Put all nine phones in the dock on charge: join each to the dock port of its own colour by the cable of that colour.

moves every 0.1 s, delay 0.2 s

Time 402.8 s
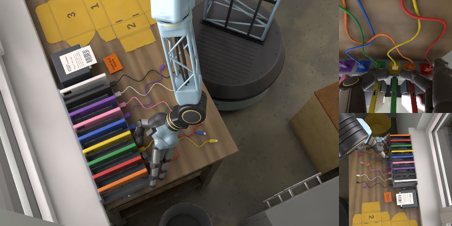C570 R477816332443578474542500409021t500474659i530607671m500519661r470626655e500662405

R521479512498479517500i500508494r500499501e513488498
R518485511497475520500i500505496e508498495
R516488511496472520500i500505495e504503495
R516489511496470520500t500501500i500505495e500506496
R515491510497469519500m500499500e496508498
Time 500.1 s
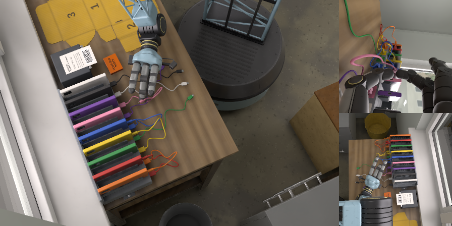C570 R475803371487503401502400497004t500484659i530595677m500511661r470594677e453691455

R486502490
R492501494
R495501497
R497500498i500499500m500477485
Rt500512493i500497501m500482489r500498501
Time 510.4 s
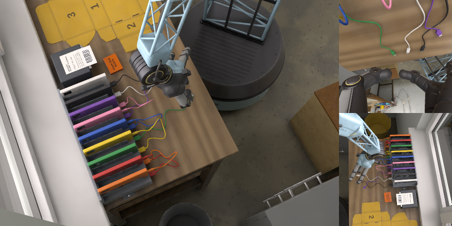C570 R515806382541590517478492597016t500479658i530624657m500519660r470624657e522639406

R502523501e517519481
R500516500e510514487
R500509500e506507493
hold
hold
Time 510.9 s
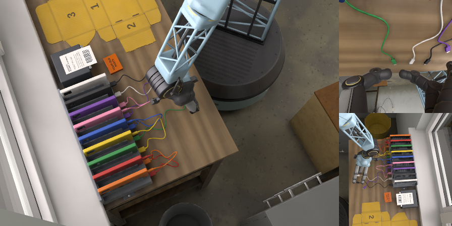C570 R517817382532592524461490591016t500479658i530624657m500519660r470624657e535649394

hold
hold
R500502500501500498500
R500504500503500494500e496514493
R499507499505500490500e493525489
R499508498506501486500e485531489
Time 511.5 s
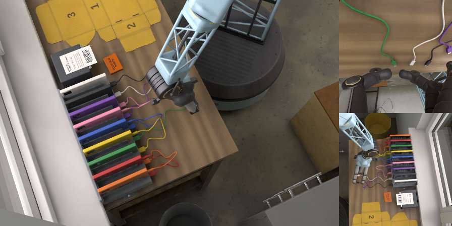C570 R517818382532592524461490591016t500479658i530624657m500519660r470624657e535650393

R499510499507501485500
R499511499506501486500
R500511499504501491500
R500509500
R501508500
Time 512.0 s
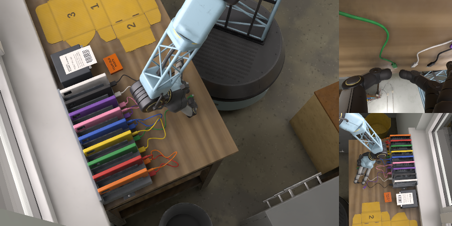C570 R517822382551580533459489591016t500479658i530624657m500519660r470624657e528665388

R501507500
R500505500
Rt500500501
hold
hold
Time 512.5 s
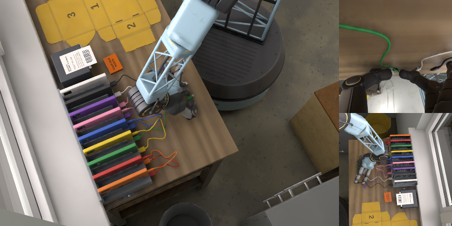C570 R518826382554577533459489591015t500480657i530624657m500519660r470624657e525669387

Rt500502502m500496500
Rt500503501m500495500
Rt500503501m500495500
Rt500503501m500495500
Rt500503501m500495500
Rt500501500i500499501m500496498
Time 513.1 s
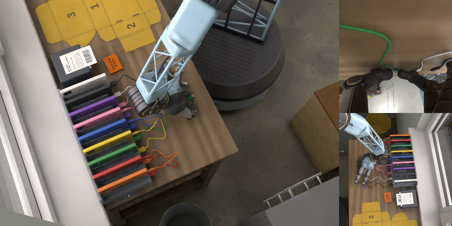C570 R518826382554578533459490591009t500482657i530625656m500514660r470624657e525669387

Rt500506497i500497503m500488492r500494505
Rt500511493i500494505m500480485r500493506
Rt500512492i500493506m500479485r500492506
Rt500514492i500492506m500477485r500492506
Ri500492506r500492506
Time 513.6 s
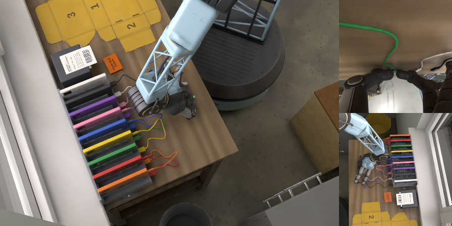C570 R518826382554578533459490591005t500483657i530623658m500512660r470620660e525669387

Rr500492505
Ri500492506r500492505
Rr500492505
Rt500515492m500476484r500492505
R500497501i500492506r500492505
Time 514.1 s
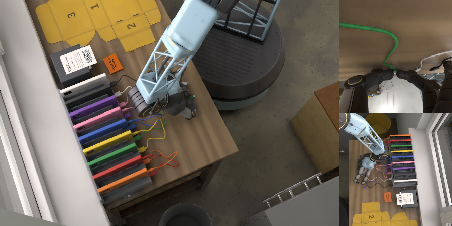C570 R517826382553578534460488591005t500484657i530620660m500512660r470608669e526669387

R501487501500500500500r500492504
R501473500500505498500i500492506m500475483
R500461499501515494500t500514492i500492505m500477485r500496502
R497456500502525490500t500512493i500492505m500480488r500496501
R495456499504533486500t500513492i500492505m500478486r500498501
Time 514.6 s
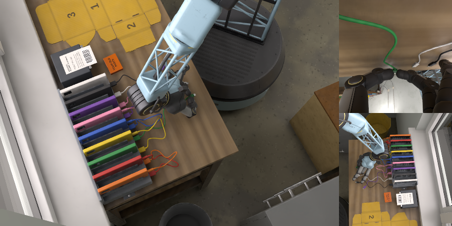C570 R518820382554577533462488592004t500484658i530613666m500512661r470597675e526665388

R495458497505537484500t500515491i500492504m500476484
R494461495506538482500t500516490i500492504m500475482
R493465493506537481500i500493504
R492468491506537480500i500495503
R490472489507536479500i500496502
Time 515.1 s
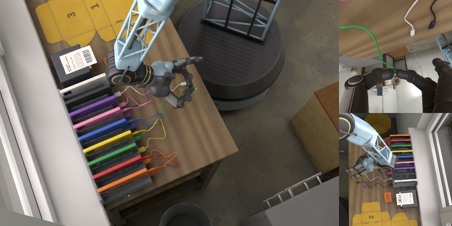C570 R517799380579561500513484598004t500484658i530601673m500511661r470594677e511654402

R489475487508536478500
R489478484507536477500
R488480483507535476500
R487484482506534475500
R486488479506534475500
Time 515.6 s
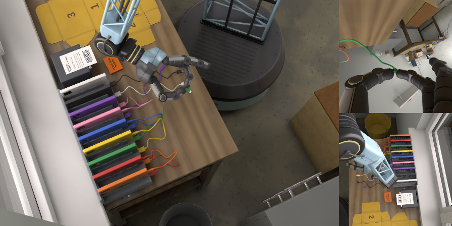C570 R512784372581535453558459570004t500484658i530595676m500511661r470594677e496652415

R485493477506533474500
R484497476505533473500
R483503476505532472500
R483507475504532472500
R483513475503531471500
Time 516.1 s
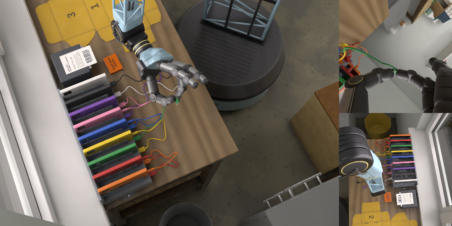C570 R504777360552512415561425527004t500484658i530595676m500511661r470594677e486655422

R482519475502531471500
R481525477501529472500
R480529478500528473500
R480531479499523477500
R480533480499517483500
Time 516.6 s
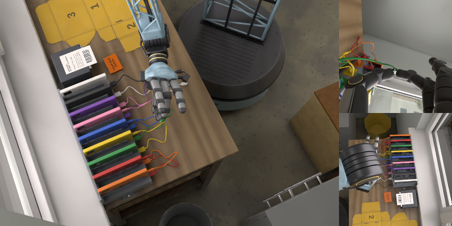C570 R493784347505502400522402499004t500484658i530595676m500511661r470594677e477669424

R481532483500510490500
R484529486
R487523490
R491517493
R494510495t500513492i500498501m500479486r500499500
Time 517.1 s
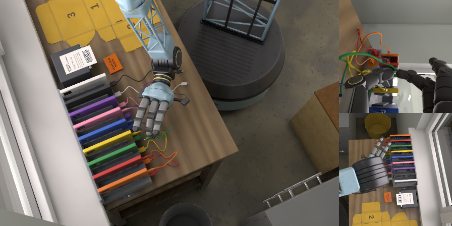C570 R483800338480502402496400498004t500484658i530595676m500511661r470594677e471687423

R496504497500501500500t500510494i500496502m500484490r500496501
R498501499t500508495i500497501m500486492r500498501
Ri500499500
Ri500502499r500502499
hold
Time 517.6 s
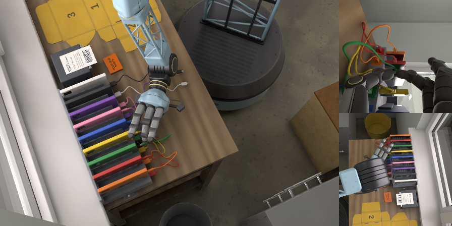C570 R479805335479503402496400498004t500484658i530592677m500511661r470592677e471691423

hold
hold
R499500501t500510495i500501500m500484491r500501500
R499500502m500484490
R499500501t500510494
R499500500
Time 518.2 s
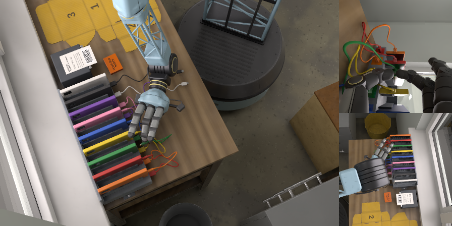C570 R479805336479503402496400498004t500484659i530594676m500511661r470594676e471691423

Rm500483490
hold
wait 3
R499501499
R498501499
R497501498
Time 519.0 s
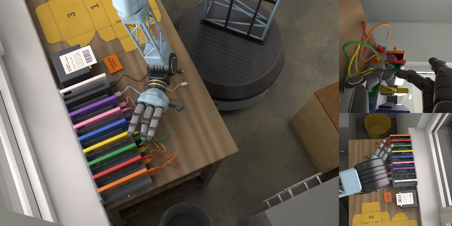C570 R479805336479503402496400498004t500484659i530594676m500511661r470594677e471691423

R497500498500500500500
R498500498t500511494m500482489
R498500498t500513492m500479486
R497500497500500500500t500515491m500476484
R497500497t500517489m500474481
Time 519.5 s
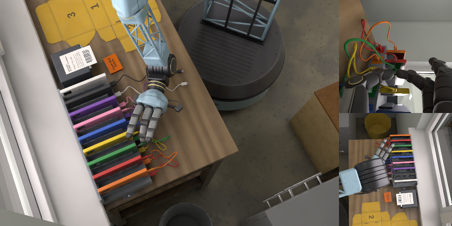C570 R478805335479503402495400498004t500484659i530594676m500511661r470594677e470691423

R497500497t500518488m500471479
R497500498t500520486m500469476
R497500497
R496500497
R500500500500500500500
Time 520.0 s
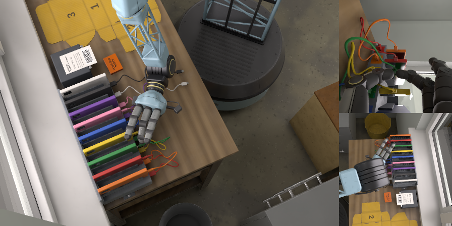C570 R477805334479504402495400497004t500484659i530594676m500511661r470594677e471691423

hold
hold
hold
hold
hold
R499500499
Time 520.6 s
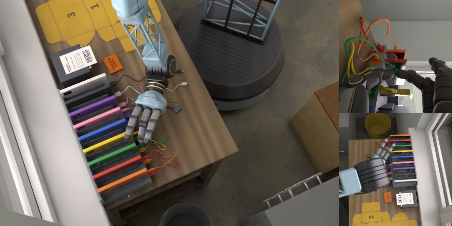C570 R477805334478504402494400497004t500484659i530594676m500511661r470594677e471691423

R498499499
R497499498
R496499498
R496499498
R496499498
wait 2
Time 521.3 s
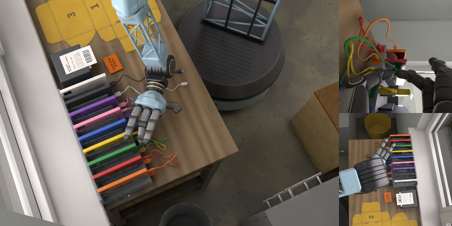C570 R477805334479504402494400497004t500484659i530594676m500511661r470594677e471690423

R495499497
R494499497
R492499497
R492499496
R492499496
hold
